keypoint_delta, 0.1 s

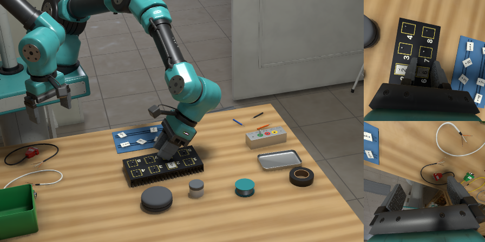R -400 799 1443, 0 100 0, -68 0 -73, 94. L -96 900 1376, -59 79 -19, -30 1 95, 33. Camera 947, -3 51 86, 100 5 0

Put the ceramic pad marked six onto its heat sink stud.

R500500500 L499488500495500519506500483
